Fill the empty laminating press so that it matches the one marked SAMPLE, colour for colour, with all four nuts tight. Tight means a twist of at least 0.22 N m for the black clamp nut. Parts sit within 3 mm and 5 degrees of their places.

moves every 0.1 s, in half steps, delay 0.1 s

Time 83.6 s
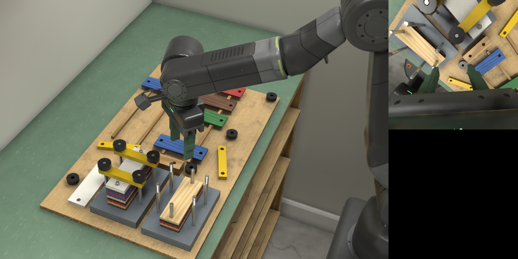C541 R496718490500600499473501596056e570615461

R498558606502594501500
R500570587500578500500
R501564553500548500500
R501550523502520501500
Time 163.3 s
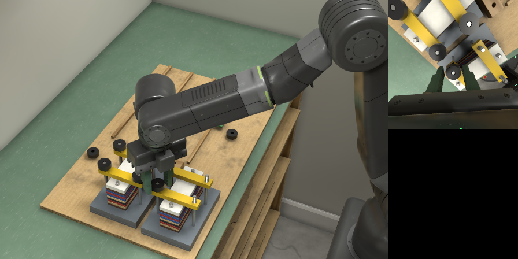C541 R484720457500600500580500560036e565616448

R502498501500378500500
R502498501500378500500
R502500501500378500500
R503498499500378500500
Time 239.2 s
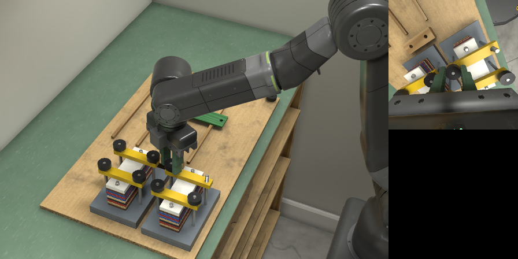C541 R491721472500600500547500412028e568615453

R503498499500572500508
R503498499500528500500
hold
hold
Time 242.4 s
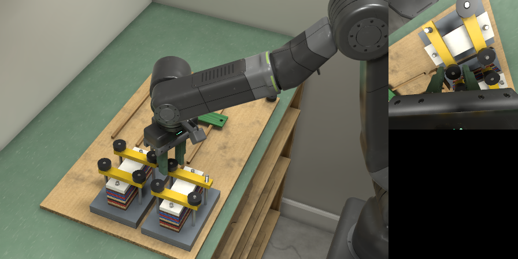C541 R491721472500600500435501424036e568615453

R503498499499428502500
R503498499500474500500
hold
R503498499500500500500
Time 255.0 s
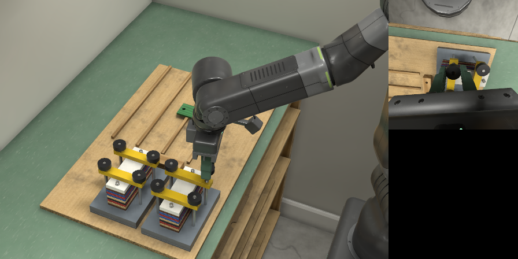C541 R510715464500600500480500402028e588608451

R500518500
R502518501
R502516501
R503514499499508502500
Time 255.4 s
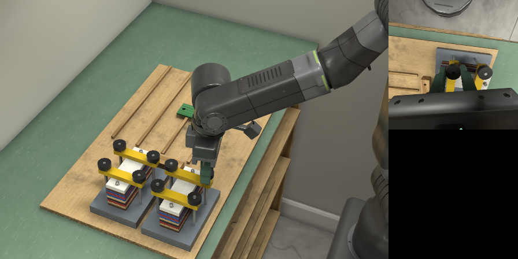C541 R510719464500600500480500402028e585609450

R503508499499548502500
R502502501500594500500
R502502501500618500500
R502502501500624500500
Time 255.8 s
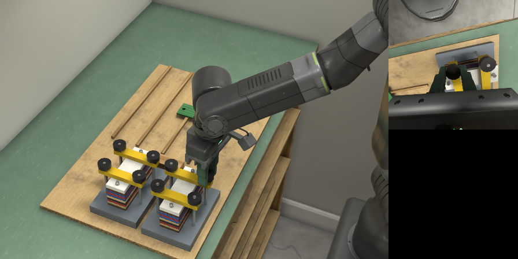C541 R510720464500600500440500420027e585609450

R502502501500624500500
R502502501500624500500
R502502501500624500500
R502502501500624500500
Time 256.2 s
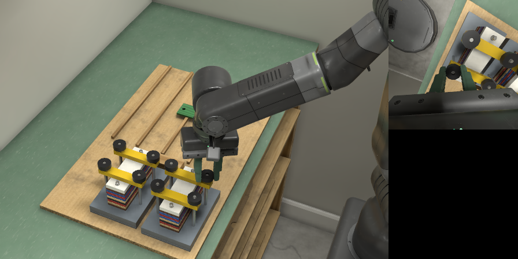C541 R510720464500600500400500509027e585609450

R502502501500624500500
R502502501500624500500
R502502501500624500500
R502502501500624500500
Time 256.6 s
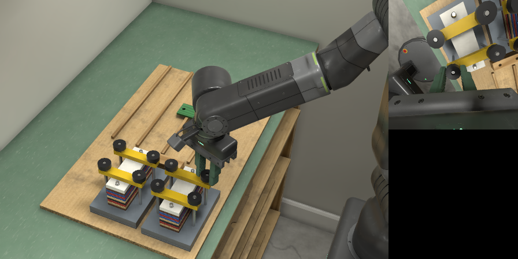C541 R510720464500600500445500584027e585609450

R502502501500624500500
R502502501500622500500
R502502501500622500500
R502502501500624500500
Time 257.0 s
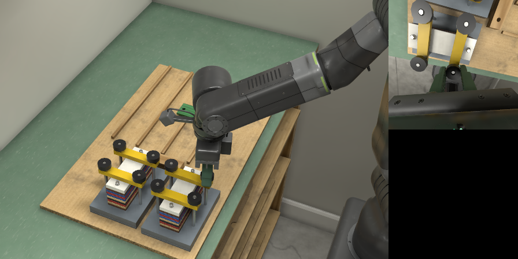C541 R510720464500600500531500595027e585609451

R502502501500624500500
R502502501501624498500
R502502501501624498500
R502502501500624500500
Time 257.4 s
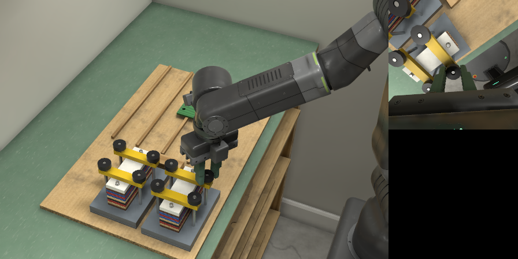C541 R510720464500600500589500545027e585609450

R502502501500624500500
R502502501500624500500
R502502501500624500500
R502502501500624500500
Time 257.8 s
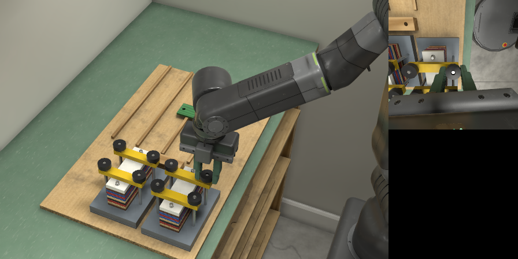C541 R510720464500600500585500448027e585609450

R502502501500624500500
R502502501500616500511
R502502501500574500500
R502502501500528500500
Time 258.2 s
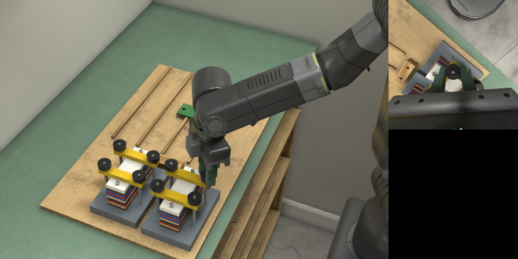C541 R510721464500600500526500404038e585609450

hold
R500498500500492500500
R501498498500450500500
R503498499500406500500
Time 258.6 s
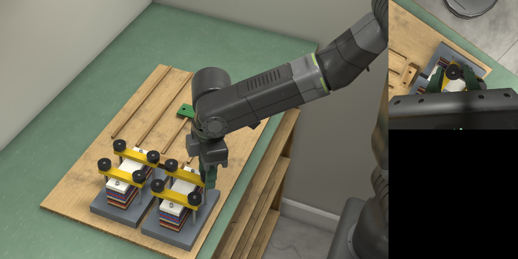C541 R510721464500600500530500405038e585609450

R502498501500382500500
R502496501500378500500
R502498501500378500500
R502498501500378500500
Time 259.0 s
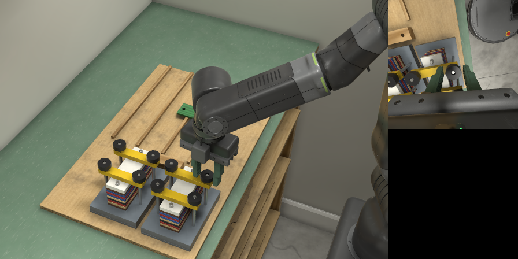C541 R510720464500600500595500470038e585609450

R502500501500378500500
R500500500500378500500
R500500500500376500500
R502498501500376500500
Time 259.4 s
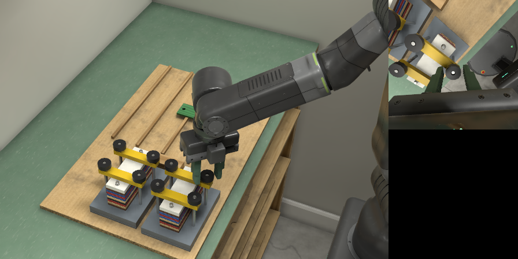C541 R510720464500600500589500546038e585609450

R502498501500378500500
R503500499500378500500
R501500498501378498500
R502500501501378498500
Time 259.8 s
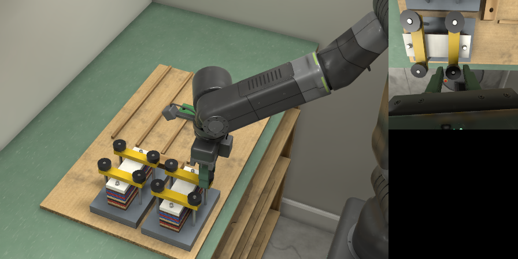C541 R510720464500600500507500600038e585609450

R502498501500378500500
R502498501500378500500
R502498501500378500500
R500500500500378500500
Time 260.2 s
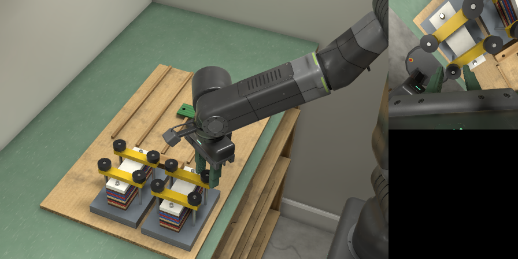C541 R510720464500600500427500568038e585609450

R502500501500378500500
R502500501500376500500
R502498501500376500500
R501498498500378500500
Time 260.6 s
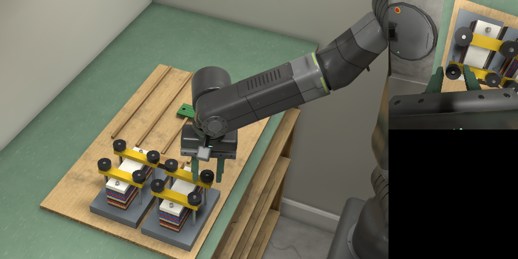C541 R510720464500600500400500495038e585609450

R503500499500378500500
R502500501500378500500
R502498501500378500500
R500498500500386500479
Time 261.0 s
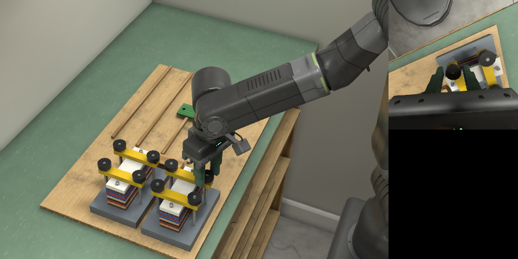C541 R510720464500600500441500419038e585609450

R502500501500428500500
R502500501499472502500
hold
hold
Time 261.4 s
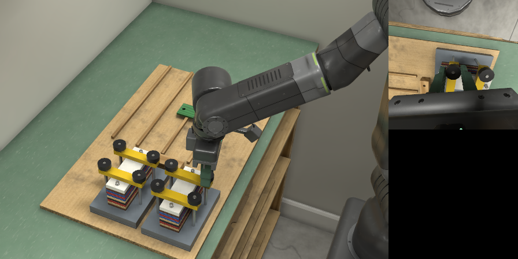C541 R510720464500600500481500402028e585609450

hold
R502500501498550499500
R502500501500600500500
R502500501500622500500
R502500501500622500500
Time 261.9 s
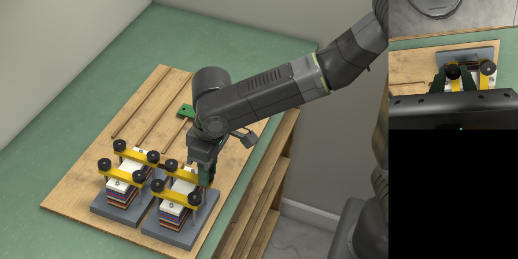C541 R510720464500600500449500414028e585609450

R503500499500622500500
R501500498500622500500
R500500500500624500500
R502500501500624500500
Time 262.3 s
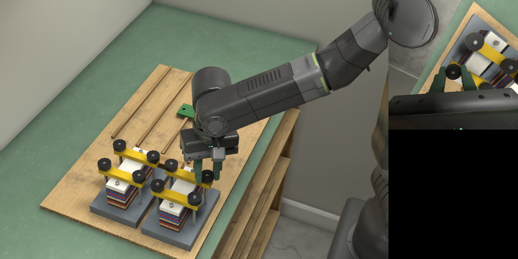C541 R510720464500600500400500498028e585609450

R502500501500622500500
R502500501500622500500
R500500500500622500500
R500500500500622500500
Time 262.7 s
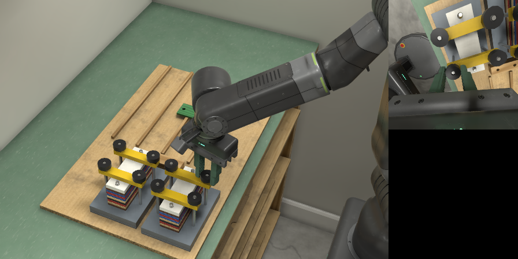C541 R510720464500600500436500577028e585609450

R500500500500622500500
R500500500500624500500
R502500501502624501500
R502500501502622501500
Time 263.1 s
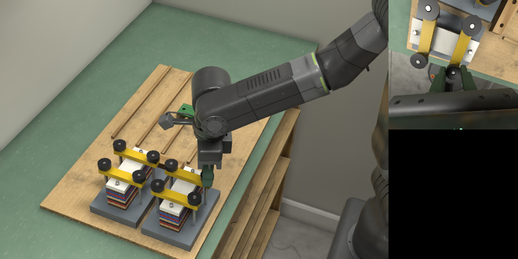C541 R510720464500600500521500598028e585609450

R502500501500622500500
R502500501500622500500
R502500501500622500500
R502500501500622500500
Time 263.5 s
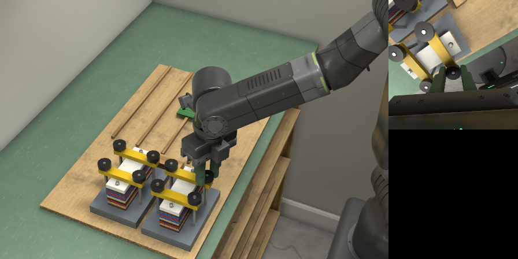C541 R510720464500600500584500554028e585609450

R502500501500624500500
R502500501500624500500
R502500501500622500500
R502500501500622500500
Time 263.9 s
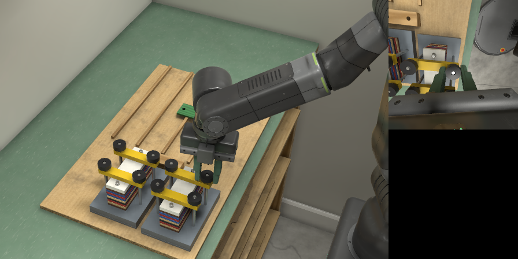C541 R510721464500600500590500457028e585609450

R502500501500622500500
R502500501500614500510
R502500501500574500500
hold
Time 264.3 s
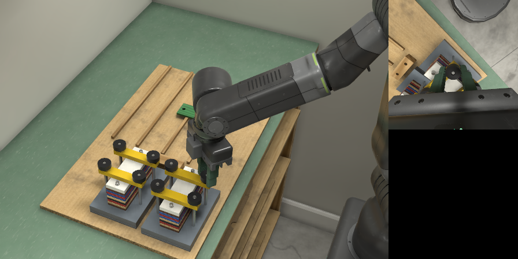C541 R510721464500600500529500404030e585609450

hold
R501498498500492500500
R501498498500450500500
R500498500500404500500
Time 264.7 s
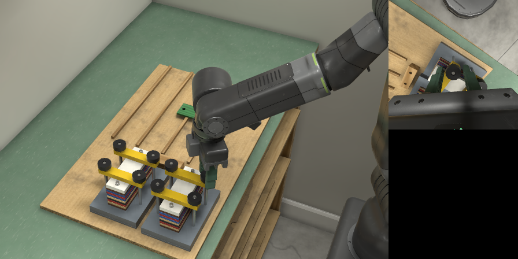C541 R510721464500600500530500405038e585609450

R502500501500382500500
R502500501500378500500
R502498501500378500500
R502498501500378500500
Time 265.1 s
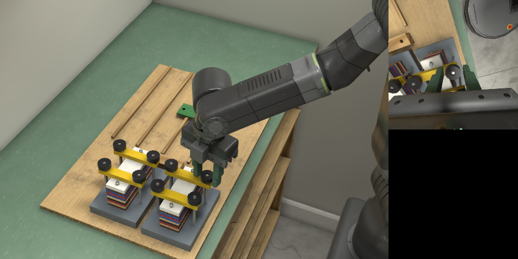C541 R510721464500600500592500460038e585609450

R502500501500378500500
R502500501500378500500
R500500500500378500500
R501498498500378500500
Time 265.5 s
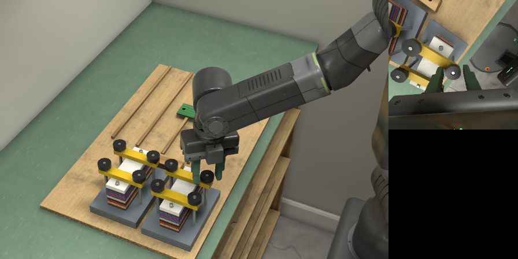C541 R510721464500600500589500546038e585609450

R503498499501376498500
R502498501501376498500
R502500501500378500500
R502500501500378500500
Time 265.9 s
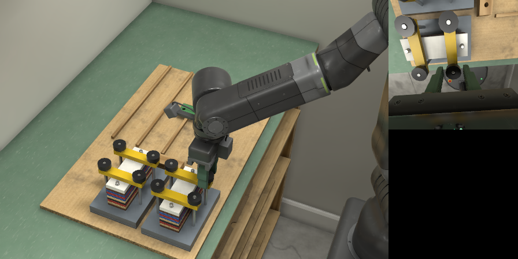C541 R510720464500600500518500598038e585609450

R502500501500378500500
R500498500500378500500
R500498500500378500500
R502498501500378500500
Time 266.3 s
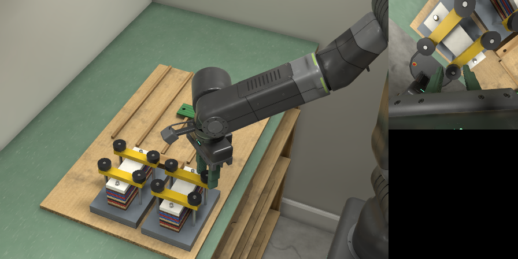C541 R510720464500600500435500576038e585609450

R502500501500378500500
R502500501500378500500
R503500499500378500500
R503500499500376500500
